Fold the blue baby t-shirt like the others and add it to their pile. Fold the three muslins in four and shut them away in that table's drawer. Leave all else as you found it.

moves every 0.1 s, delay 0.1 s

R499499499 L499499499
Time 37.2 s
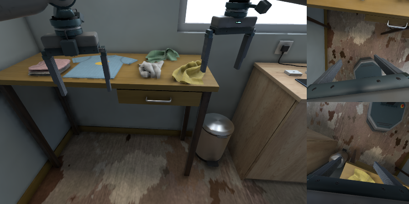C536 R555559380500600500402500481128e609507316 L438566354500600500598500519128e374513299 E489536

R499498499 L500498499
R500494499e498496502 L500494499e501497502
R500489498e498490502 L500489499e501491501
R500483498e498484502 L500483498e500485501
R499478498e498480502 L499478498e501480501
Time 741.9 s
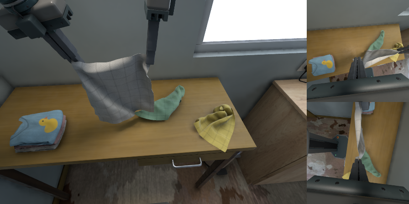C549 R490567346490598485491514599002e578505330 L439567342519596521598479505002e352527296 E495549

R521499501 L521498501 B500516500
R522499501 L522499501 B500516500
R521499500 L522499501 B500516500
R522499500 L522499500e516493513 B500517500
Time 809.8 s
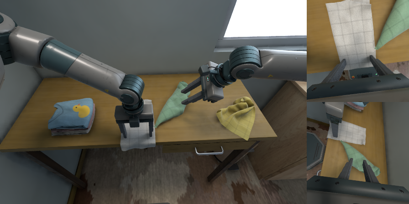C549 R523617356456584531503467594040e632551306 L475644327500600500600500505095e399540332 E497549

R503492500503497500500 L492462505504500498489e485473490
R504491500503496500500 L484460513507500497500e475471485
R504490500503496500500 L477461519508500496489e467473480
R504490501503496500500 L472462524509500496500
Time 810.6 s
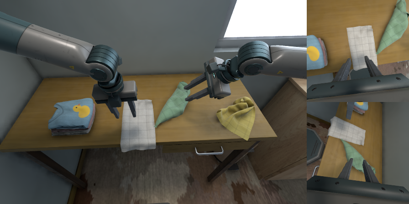C549 R526612357453582532495462592040e636550302 L463620338507599515600492505055e379524320 E497549

R504491500503496500500 L476471526514500492495
R503492500503497500500 L480476522512500493500
R503494500502497500500 L484481518510500494500e474501478
L490488511
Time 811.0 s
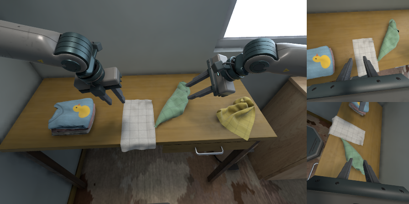C549 R528609357452581533491458590043e637549300 L455611347516594529598482503042e365523309 E497549

R501498500
hold
L499499499501500500500
hold
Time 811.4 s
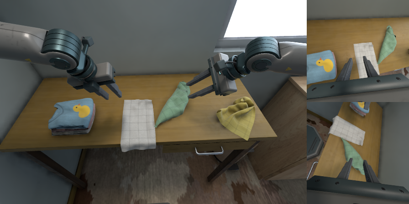C549 R528608358451581533490457590043e638549299 L453608350519592534598479502042e361523306 E497549

hold
L500499499
hold
hold
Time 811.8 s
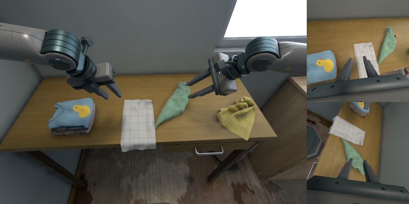C549 R528608358451581533490457590043e638549299 L453608350519592534598479501042e361523306 E497549

L501500500
hold
hold
L500499499
hold
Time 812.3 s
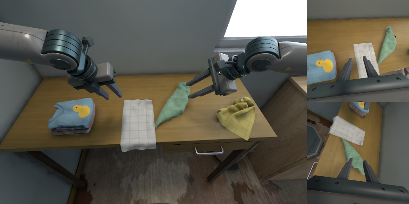C549 R528608357451581533490457590043e638549299 L453608350519592534598479501042e361523306 E497549

hold
R499499498
R497498497500500501500
R492497494499499503500
R486496490498498505500e499499502
R480495486496497507500e496499505
R474492482495496510500e497501504
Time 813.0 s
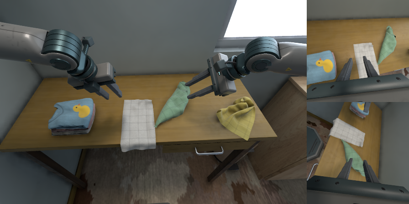C549 R526608356449580532490458590043e638549299 L453608350519592534598479501042e361523306 E497549

R468489478493495513500e495503506
R463486474492495516500e496506505
R459480472491495518500e496506506
R457477469489495520500e496508506
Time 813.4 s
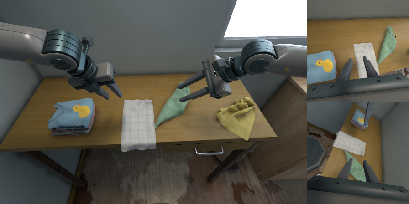C549 R516605349437574523491463593043e637549300 L453608350519592535598479501042e361523306 E497549

R455470469488496523500e496509507
R454464469487497525500e494509508
R455458471486498527500e494509508
R457452475485500528500e494512508
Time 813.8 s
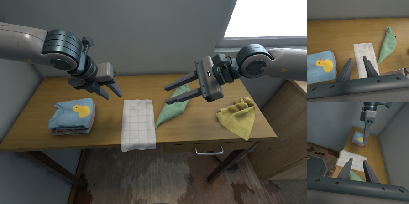C549 R501596339419558510494475597043e635551303 L453608350519592534598479501042e361523306 E497549

R461448481483503529500e493514508
R465445487482505529500e492514509
R471445495480508529500e493516508
R477446504479510529500e493518508
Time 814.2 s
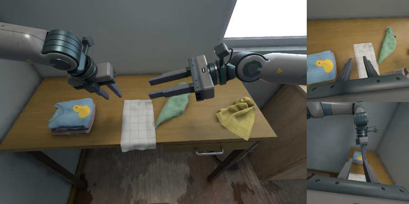C549 R487579332405530504502493600043e633554305 L453608350519592535598479501042e361523306 E497549

R483450514478513528500e492519508
R489457524476517526500e489521509
R494465532474519524500e490523509
R500475541470521521500e490521509
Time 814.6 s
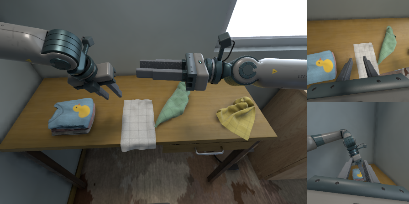C549 R481562336401501514514521597043e630558308 L453608350519592534598479501042e361523306 E497549

R505486549467522518500e487519510
R509495554465523516500e487515511
R512504556462523515500e486512512
R513512555460522514500e485509513
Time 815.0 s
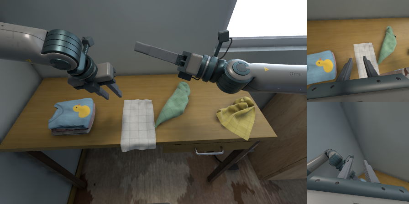C549 R482555352409489540527559577043e627563311 L453608350519592534598479501042e361523306 E497549

R515520551459522513500e485508513
R516527545458522512500e483506514
R517534538459522510500e483505514
R517540529460521508500e485504513
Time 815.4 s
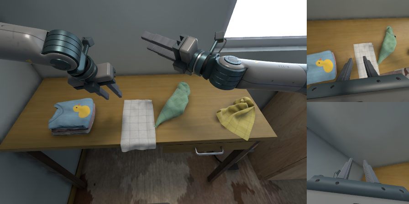C549 R487561370424501565529590532043e622566315 L453608350519592534598479501042e361523306 E497549

R518544520461520506500e484504512
R517546511462519505500e485505511
R516547502463518503500e485503511
R515546494465517501500e484503511
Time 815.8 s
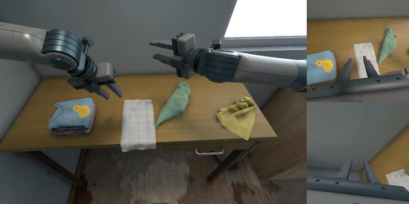C549 R493576379439528574522596481043e617567319 L453608350519592534598479501042e361523306 E497549

R515545487467516499500e486503510
R515541482470515498500e487503509
R514537477472513497500e485502509
R513532474474512496500e486502509
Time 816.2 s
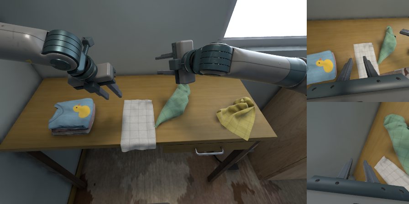C549 R498592376453557567514580442043e613569322 L453608350519592535598479501042e361523306 E497549

R512528472476510495500e488502508
R512523473478509495500e489502507
R511519474481507495500e489501506
R510516475483506495500e491502505
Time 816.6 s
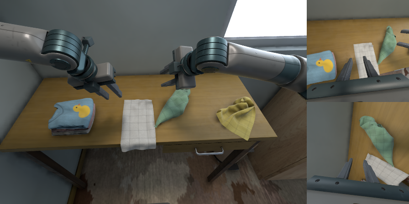C549 R502602367463576553508560420043e609570325 L453608350519592534598479501042e361523306 E497549

R509513477486505495500e491501505
R508510480488504495500e494502504
R507507483490503496500e495503503
R505504487493502497500
